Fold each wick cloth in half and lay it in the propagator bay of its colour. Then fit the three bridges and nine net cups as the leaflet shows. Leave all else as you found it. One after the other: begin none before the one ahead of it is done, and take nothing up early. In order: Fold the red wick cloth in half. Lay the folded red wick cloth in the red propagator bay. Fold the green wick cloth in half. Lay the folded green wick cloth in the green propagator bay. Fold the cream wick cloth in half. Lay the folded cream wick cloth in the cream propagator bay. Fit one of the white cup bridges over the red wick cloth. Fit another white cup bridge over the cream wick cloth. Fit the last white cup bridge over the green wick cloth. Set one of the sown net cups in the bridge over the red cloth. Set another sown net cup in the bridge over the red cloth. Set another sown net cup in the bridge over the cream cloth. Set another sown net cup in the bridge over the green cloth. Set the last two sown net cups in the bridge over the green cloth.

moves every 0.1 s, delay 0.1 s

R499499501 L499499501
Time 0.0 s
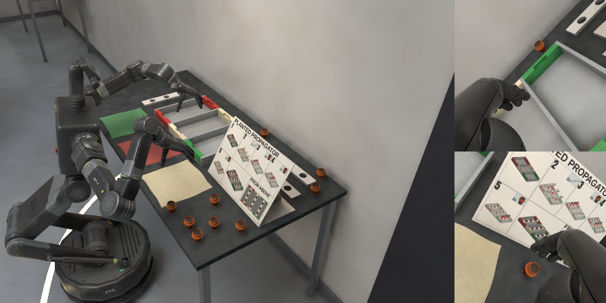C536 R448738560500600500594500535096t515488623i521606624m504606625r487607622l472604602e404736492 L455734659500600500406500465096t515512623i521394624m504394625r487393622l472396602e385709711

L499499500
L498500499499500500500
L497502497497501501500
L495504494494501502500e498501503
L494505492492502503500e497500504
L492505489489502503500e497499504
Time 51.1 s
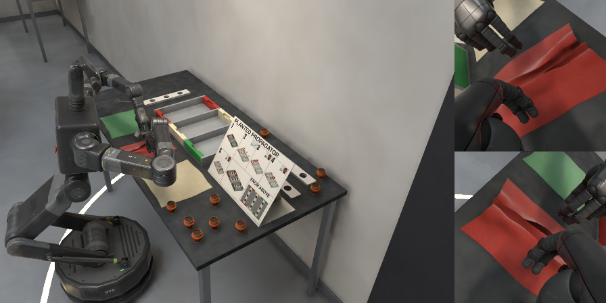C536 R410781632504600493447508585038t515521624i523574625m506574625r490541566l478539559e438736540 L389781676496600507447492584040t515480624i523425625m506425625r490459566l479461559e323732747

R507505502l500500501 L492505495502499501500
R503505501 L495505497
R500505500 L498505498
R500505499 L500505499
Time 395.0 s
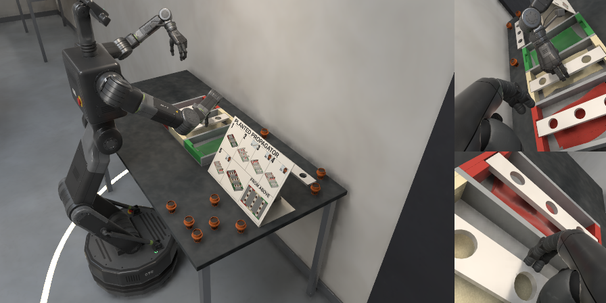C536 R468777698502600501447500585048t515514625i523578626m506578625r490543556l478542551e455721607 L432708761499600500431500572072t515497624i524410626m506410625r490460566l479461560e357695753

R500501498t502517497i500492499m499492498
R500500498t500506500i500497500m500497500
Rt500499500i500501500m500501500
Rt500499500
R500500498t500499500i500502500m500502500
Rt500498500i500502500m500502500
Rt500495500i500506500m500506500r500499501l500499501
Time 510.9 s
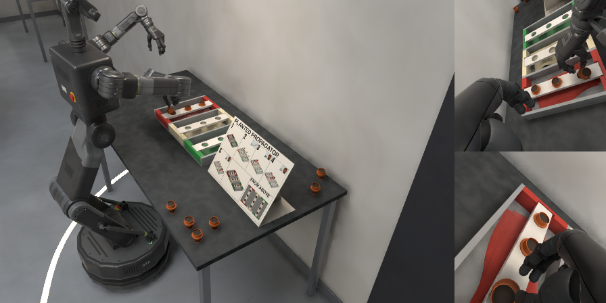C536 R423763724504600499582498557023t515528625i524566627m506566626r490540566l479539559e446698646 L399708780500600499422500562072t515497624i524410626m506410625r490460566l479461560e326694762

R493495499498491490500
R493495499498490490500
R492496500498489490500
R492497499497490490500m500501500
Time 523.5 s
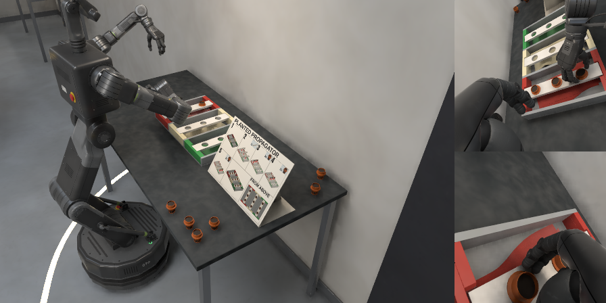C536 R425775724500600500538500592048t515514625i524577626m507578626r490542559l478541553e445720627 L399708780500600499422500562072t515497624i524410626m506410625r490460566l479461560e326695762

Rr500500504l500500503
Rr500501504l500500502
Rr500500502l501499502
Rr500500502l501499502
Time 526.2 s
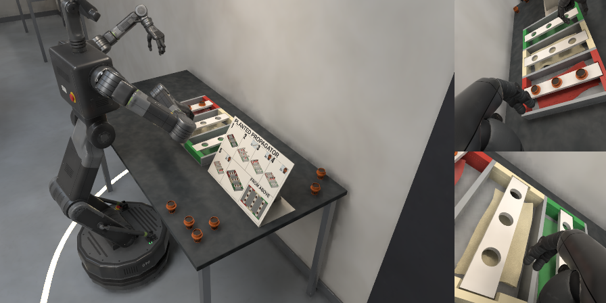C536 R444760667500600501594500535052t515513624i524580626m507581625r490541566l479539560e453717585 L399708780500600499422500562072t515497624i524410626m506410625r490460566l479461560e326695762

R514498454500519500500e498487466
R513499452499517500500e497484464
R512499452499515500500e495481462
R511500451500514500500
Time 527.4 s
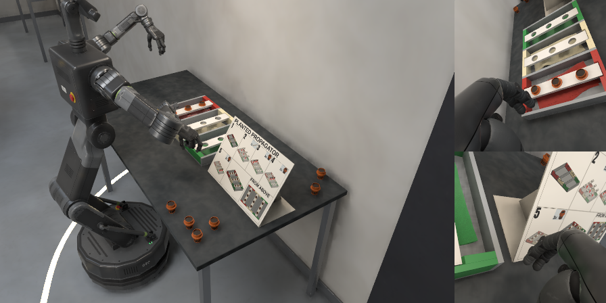C536 R458760610500600501597500476052t515513624i524580626m507581625r490541566l479539560e443686542 L400708780499600499422500562072t515497624i524410626m506410625r490460566l479461560e326694762

R510500450500512500500
R511500450500511500500
R512501450499510500500
R513501451499509500500e485465493
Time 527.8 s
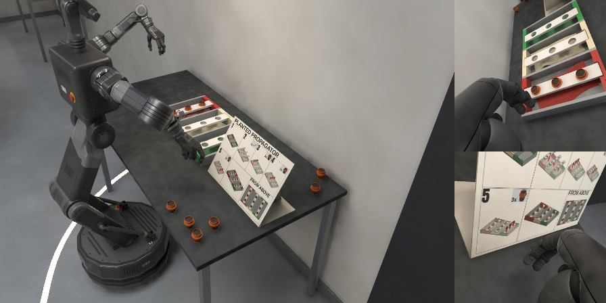C536 R462761590500600501592500461052t515513624i524580626m507581625r490541566l479539560e437667535 L399708780500600500422500562072t515497624i524410626m506410625r490460566l479461560e326694762

R513501452500507500500e484469494
R515501452500506500500
R516502451500505500500
R516502451500505500500
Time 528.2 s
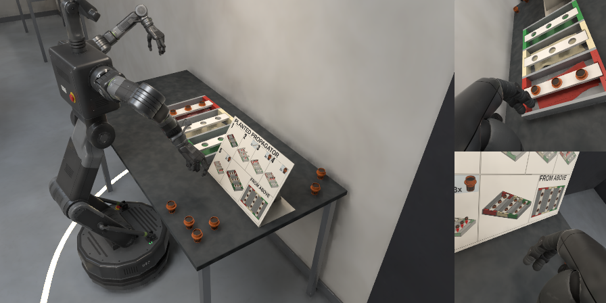C536 R468762571500600501588501452052t515513624i524580626m507581625r490541566l479539560e431654533 L399708780500600500422500562072t515497624i524410626m506410625r490460566l479461560e326694762

R516501452500505500500
R516501452499505500500
R516502452499505500500
R516502452500506500500
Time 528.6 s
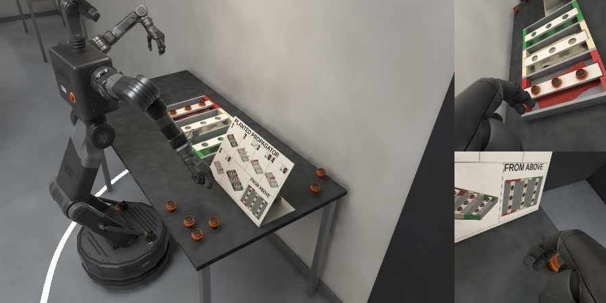C536 R475763552499600501584501446052t515513624i524580626m507581625r490541566l479539560e428648533 L399708780500600500422500562072t515497624i524410626m506410625r490460566l479461560e326694762

R516501453500506500500
R516501453499505499500
R516503454499505499500
R514508459500504500500
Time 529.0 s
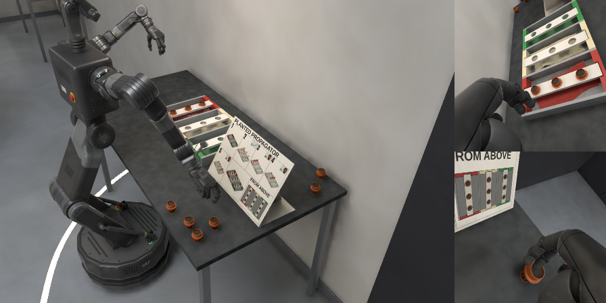C536 R481764532500600501580501440052t515513624i524580626m507581625r490541566l479539560e428647533 L399708780500600500422500562072t515497624i524410626m506410625r490460566l479461560e326694762

R512512466500503500500
R508516477
R505517487
R501511494
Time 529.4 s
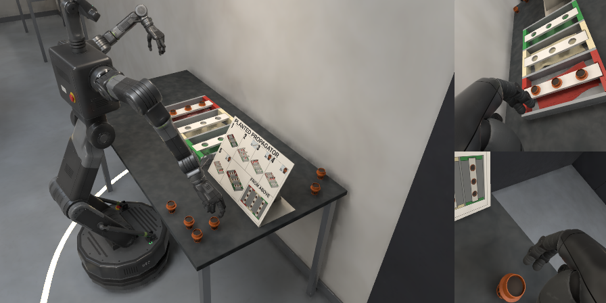C536 R486769518499600501577501436052t515513624i524580626m507581625r490541566l479539560e430652533 L400708780500600500422500562072t515497624i524410626m506410625r490460566l479461560e326694762

hold
hold
hold
R500499501
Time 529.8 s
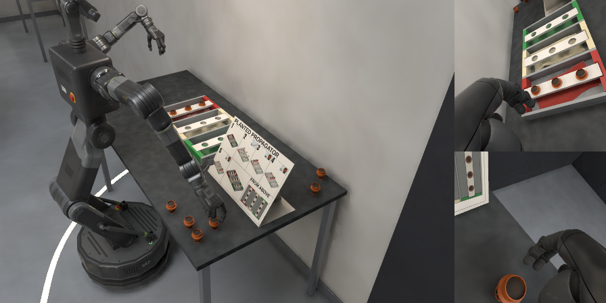C536 R487772517500600501577501436052t515513624i524580626m507581625r490541566l479539560e431655533 L400708780499600500422500562072t515497624i524410626m506410625r490460566l479461560e326694762

hold
R500502501
R500504501
R500507502499501500500
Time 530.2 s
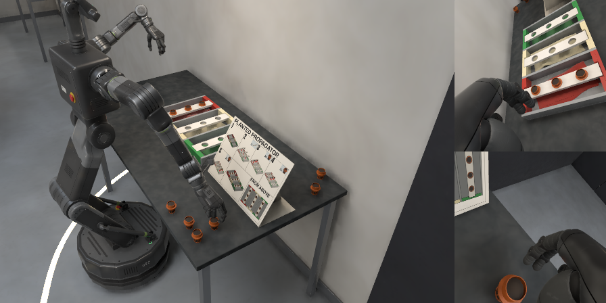C536 R487773517500600501577501436052t515513624i524580626m507581625r490541566l479539560e431656533 L400708780499600500422500562072t515497624i524410626m506410625r490460566l479461560e326694762

R500509502
R500511502
R500511501
R500509501
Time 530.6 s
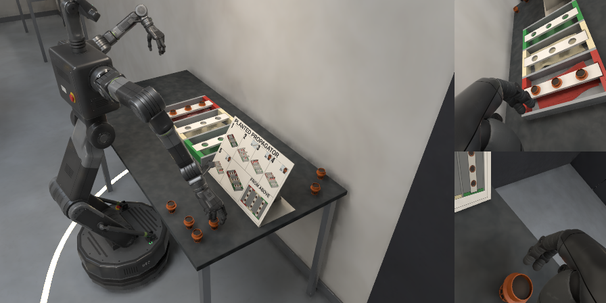C536 R487776517500600500577500436052t515513624i524580626m507581625r490541566l479539560e432659533 L400708780499600500422500562072t515497624i524410626m506410625r490460566l479461560e326694762

R499506500
hold
R499500501
hold
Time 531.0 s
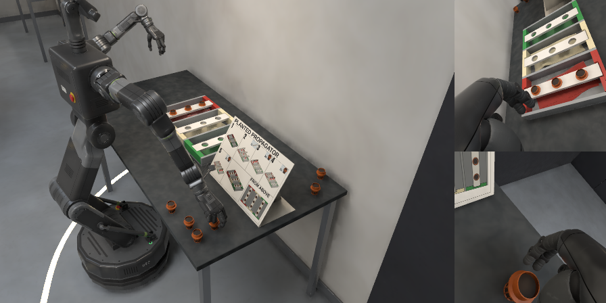C536 R487780517500600500577500436052t515513624i524580626m507581625r490541566l479539560e433662533 L400708780499600500422500562072t515497624i524410626m506410625r490460566l479461560e326694762

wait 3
R499499502
hold
hold
R499498501
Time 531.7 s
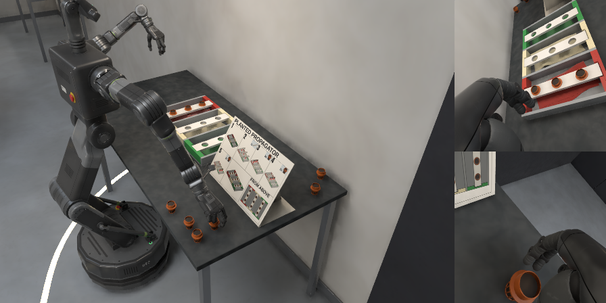C536 R487780517500600500577500436052t515513624i524580626m507581625r490541566l479539560e433662533 L400708780499600500422500562072t515497624i524410626m506410625r490460566l479461560e326694762

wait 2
Rt500505500i500495499m500495500
hold
Ri500495500
Rt500504500i500496500m500495500
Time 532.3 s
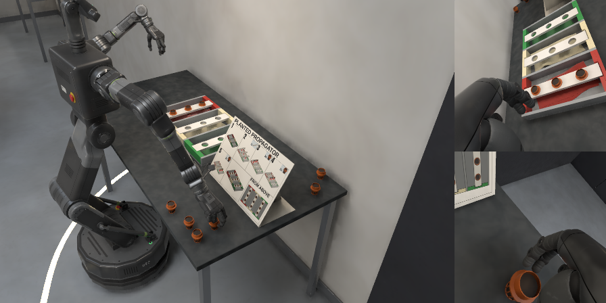C536 R487780517500600500577500436044t515517624i524576625m507577625r490541566l479539560e433662533 L400708780499600500422500562072t515497624i524410626m506410625r490460566l479461560e326694762

Rt500504500i500496500
Ri500495500m500496500
Rt500504500m500496500
Ri500496500m500496500
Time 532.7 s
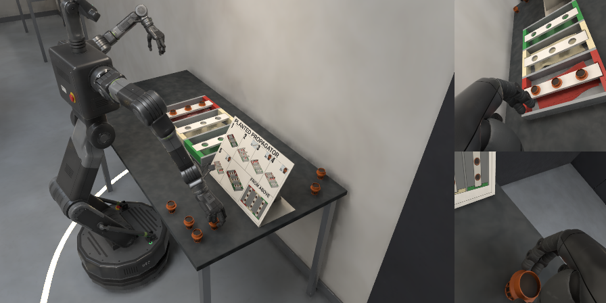C536 R487780517500600500577500436035t515521624i524571625m507572625r490541566l479539560e433662533 L400708780499600500422500562072t515497624i524410626m506410625r490460566l479461560e326694762

Rt500504500i500496500m500495500
Rt500504500i500496500m500501500
Rt500499500i500496500
Rt500499500i500495500
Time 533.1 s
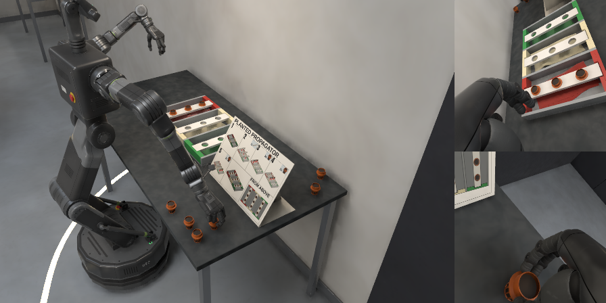C536 R487780517500600500577500436030t515523624i524567625m507570625r490541566l479539560e433662533 L400708780499600500422500562072t515497624i524410626m506410625r490460566l479461560e326694762

Rt500501500i499500500m500499500
Rt501507499i499498499m500497499r500500499l500500499
Rt501511498i499497499m500495499r500500497l501500497
Ri499496499
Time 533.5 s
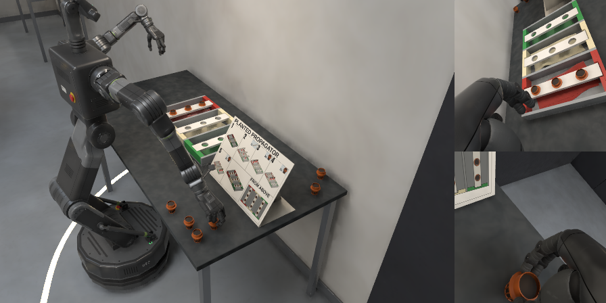C536 R487780517500600500577500436030t515523624i524566625m507570625r490541565l478539559e433662533 L400708780499600500422500562072t515497624i524410626m506410625r490460566l479461560e326694762

Ri499495499r500500497l501501497
Rm499495499r500500497l501501497
Rt500508499
Rr500500497l500500498
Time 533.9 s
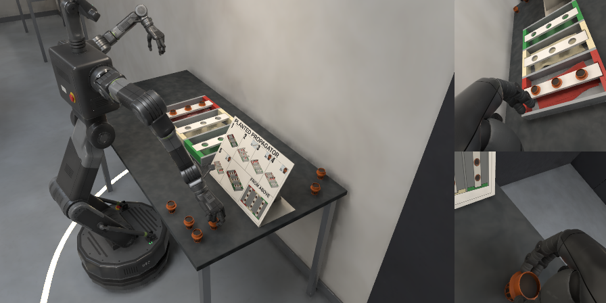C536 R487780518500600500577500436028t515525624i523566625m506570625r490540562l479540555e433662533 L399708780499600500422500562072t515497624i524410626m506410625r490460566l479461560e326694762

Rr500500497l500500498
hold
Ri500496499r500501497l500501498
R499499500
R499496500
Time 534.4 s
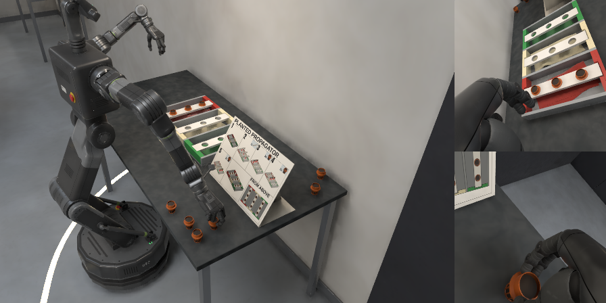C536 R487780518500600500577500436028t514524625i523566625m506570625r490541558l479540553e433662533 L399708780499600500422500562072t515497624i524410626m506410625r490460566l479461560e326694762

R499492500
R499487500m500495498r500501499l500501499
R499483501
R499481501
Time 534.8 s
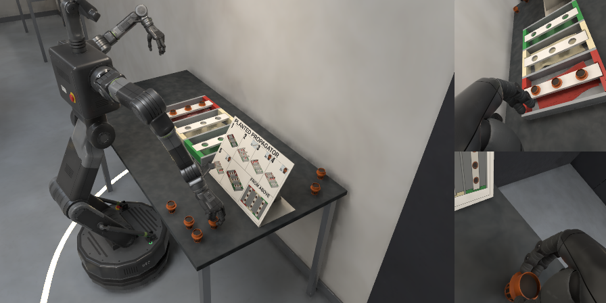C536 R487777517500600500577500436028t514524625i524565625m506570626r490541557l478541551e433660533 L400708780499600500422500562072t515497624i524410626m506410625r490460566l479461560e326694762

R500481501
R499485500
R499488500
hold
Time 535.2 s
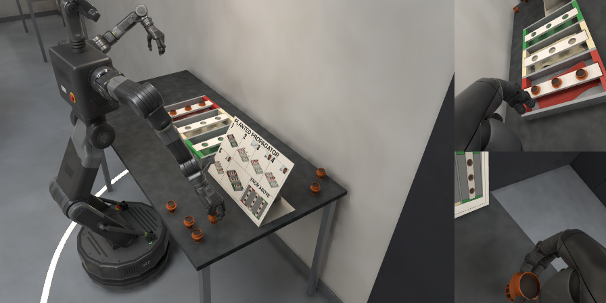C536 R487771517500600500577500436028t514524625i524565625m506570625r490542556l478542551e431654533 L399708780499600500422500562072t515497624i524410626m506410625r490460566l479461560e326694762

hold
hold
R500491501
R499484502
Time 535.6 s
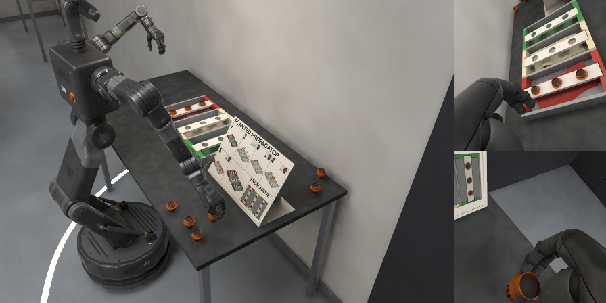C536 R487769517500600500577500436028t514524625i524565625m506570625r490542556l478542551e430653533 L400708780499600500422500562072t515497624i524410626m506410625r490460566l479461560e326694762

R497479507500499499500
R494481516500498500500
R491487527500497500500e496487503
R487494535500496500500e498493502
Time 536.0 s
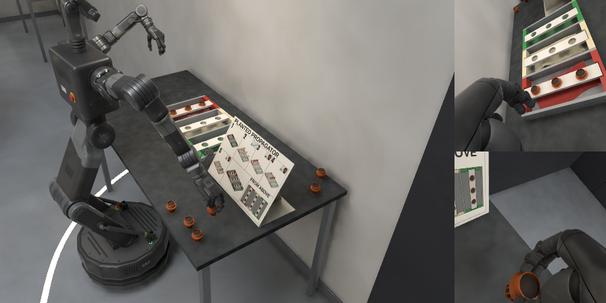C536 R486762521500600500578500437028t514524625i524565625m506570625r490542556l478542551e428647533 L399708780499600500422500562072t515497624i524410626m506410625r490460566l479461560e326694762

R486498540500495500500
R486497540500495500500
R486498541500495500500
R486498540500495500500
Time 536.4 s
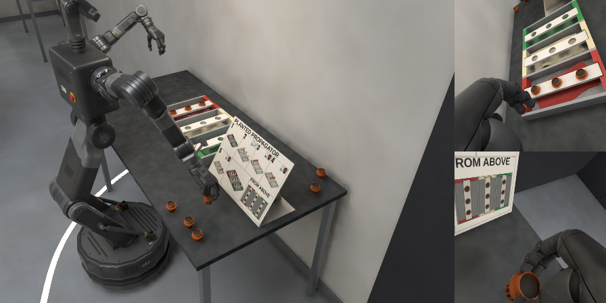C536 R481762536500600499581500442028t514524625i524565625m506570625r490542556l478542551e427645534 L400708780499600500422500562072t515497624i524410626m506410625r490460566l479461560e326694762

R486498540501495500500
R486498540501495500500
R485498541500495500500
R486498541500495500500
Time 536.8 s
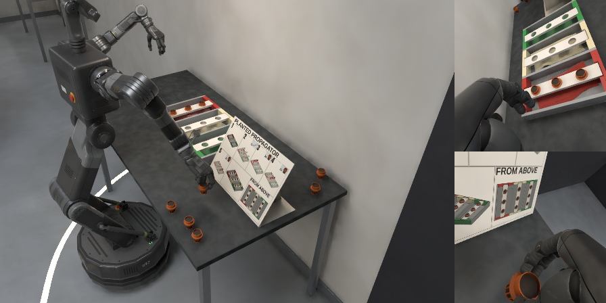C536 R475761552500600500585500448028t514524625i524565625m506570625r490542556l478542551e427646533 L399708780499600500422500562072t515497624i524410626m506410625r490460566l479461560e326694762

R486499540500495500500
R486498540500495500500
R486498540500495500500
R487498541501495500500
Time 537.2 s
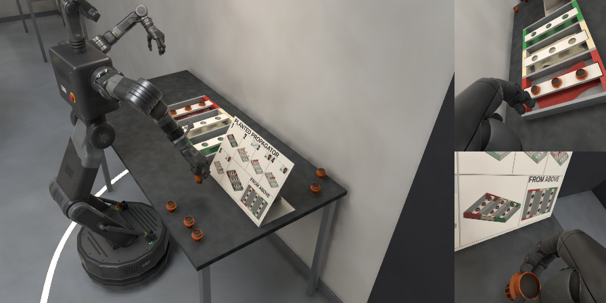C536 R470761568501600499589499454028t514524625i524565625m506570625r490542556l478542551e430651533 L400708780499600500422500562072t515497624i524410626m506410625r490460566l479461560e326694762

R488499541501495500500
R489499541500495500500
R490498541500494500500
R491498542500492500500
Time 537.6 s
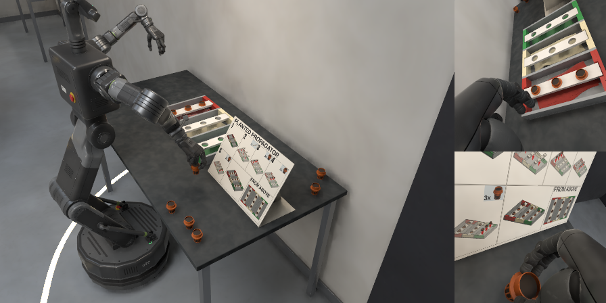C536 R466760584501600500592499460028t514524625i524565625m506570625r490542556l478542551e434661534 L399708780499600500422500562072t515497624i524410626m506410625r490460566l479461560e326694762

R493498542500491500500
R494498542500491500500
R495498542500491500500
R495498542500491500500
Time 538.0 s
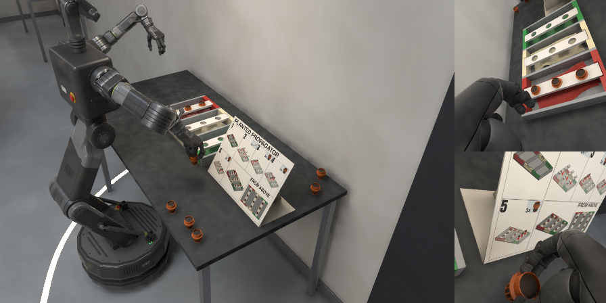C536 R463760601500600500596500471028t514524625i524565625m506570625r490542556l478542551e440674537 L399708780499600500422500562072t515497624i524410626m506410625r490460566l479461560e326694762

R495498542500491500500t500508498i499497500m500494498r499501500
R496498542500491500500
R496498542500490500500
R496497542500490500500
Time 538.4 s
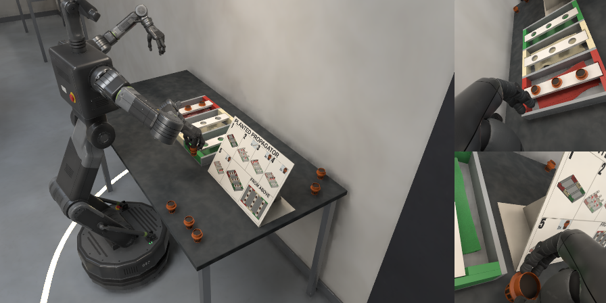C536 R462759617500600499599500483028t514524624i524565626m506570625r490543556l478542551e445690545 L400708780499600500422500562072t515497624i524410626m506410625r490460566l479461560e326694762

R496497542501491499500
R497498542501491499500
R499499541500491500500
R501498540500490500500
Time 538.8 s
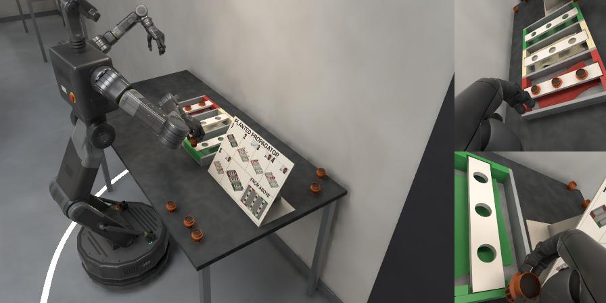C536 R461759634501600500600499496028t514524624i523565626m506570625r490543556l478542551e448703556 L400708780499600500422500562072t515497624i524410626m506410625r490460566l479461560e326694762

R504498540500490500500
R506498539501491500500e509511531
R509498539501491500500
R512498538500491499500
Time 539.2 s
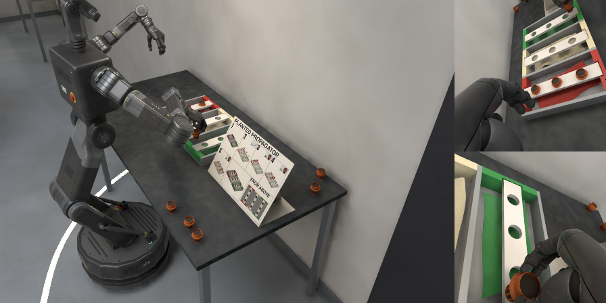C536 R463759650500600500600500509028t514524624i523565626m506570625r490543556l478542551e452710569 L400708780499600500422500562072t515497624i524410626m506410625r490460566l479461560e326695762

R514499538500490500500
R515499538500491500500
R516498538501491500500
R516498538501491499500
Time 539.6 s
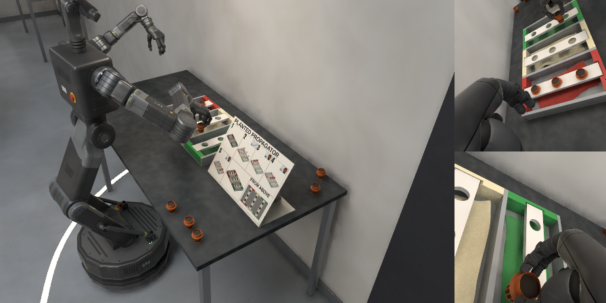C536 R468759666500600499598500521028t514524624i523565626m506570625r490543556l478542551e454713580 L400708780499600500422500562072t515497624i524410626m506410625r490460566l479461560e326695762

R517499538501491499500e505498528
R517499538501491500500
R517498537501491500500
R516499537500490500500
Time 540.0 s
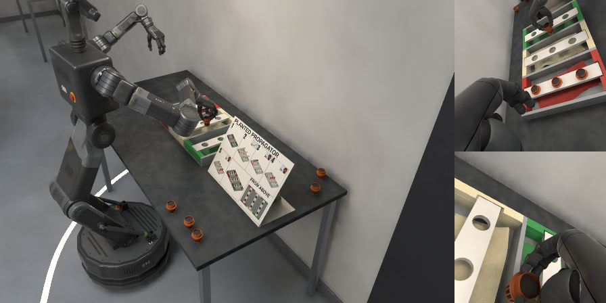C536 R475758681500600500594500533028t514524624i523565626m506570625r490543556l478542551e456713592 L399708780499600499422500562072t515497624i524410626m506410625r490460566l479461560e326694762

R516499537500490499500
R516499537501491499500
R516498537501491499500
R516499536501491500500
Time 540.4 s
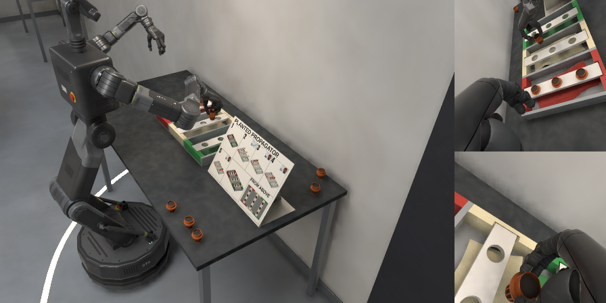C536 R482759696500600499589500545028t514524624i523565626m506570625r490543556l478542551e457712604 L399708780499600500422500562072t515497624i524410626m506410625r490460566l479461560e326694762

R515504532501493500500
R512510526501495500500e496497527
R508514518
R505514511
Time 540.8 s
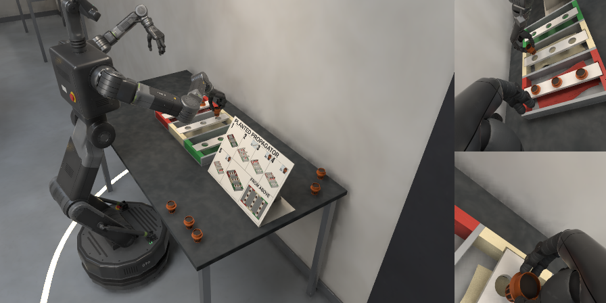C536 R487761709500600500584500554028t514524624i523565626m506570625r490543556l478542551e455711616 L399708780499600499422500562072t515497624i524410626m506410625r490460566l479461560e326694762

R502510504
hold
hold
hold
R500499499
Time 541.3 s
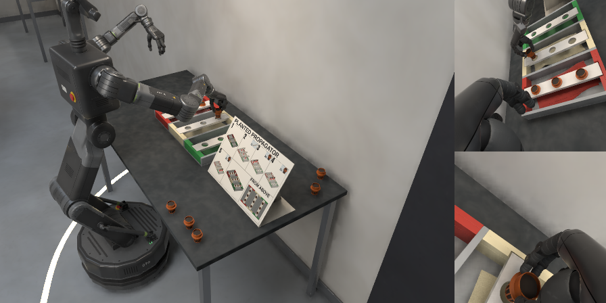C536 R488765711500600500584500554028t514524624i523565626m506570625r490543556l478542551e454711619 L399708780500600499422500562072t515497624i524410626m506410625r490460566l479461560e325694762

hold
R500501499
R500503499
R500505498
R500505499
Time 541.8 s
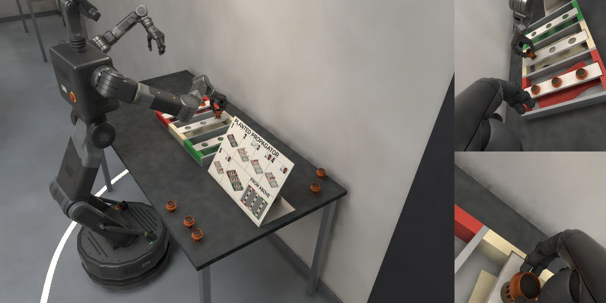C536 R489766711500600500584500554028t514524624i523565626m506570625r490543556l478542551e454712619 L399708780500600499422500562072t515497624i524410626m506410625r490460566l479461560e325694762

R499506499
R499506499
R499505498499500500500
R500505498
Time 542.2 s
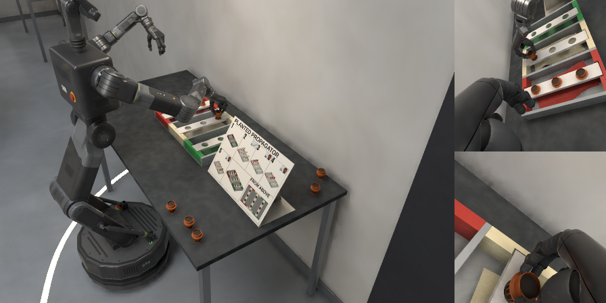C536 R488768711500600500584500554028t514524624i523565626m506570625r490543556l478542551e453713619 L399708780500600499422500562072t515497624i524410626m506410625r490460566l479461560e325694762

R500505499500500500500
R500505499
R500504499
R500505499
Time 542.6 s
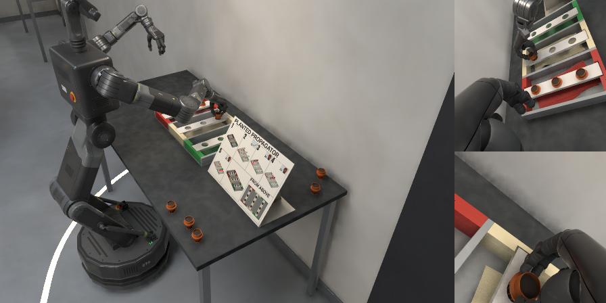C536 R488771711500600500584500554028t514524624i523565626m506570625r490543556l478542551e452714620 L399708780500600499422500562072t515497624i524410626m506410625r490460566l479461560e325694762

R500505498
R500505498
R500505498
R499506499
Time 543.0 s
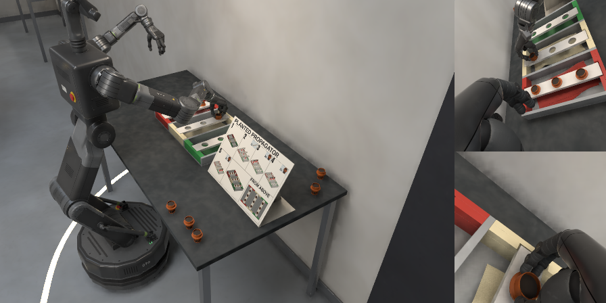C536 R489773711500600500584500554028t514524624i523565626m506570625r490543556l478542551e452714620 L399708780500600499422500562072t515497624i524410626m506410625r490460566l479461560e325694762

R499505499
hold
R500499499
hold
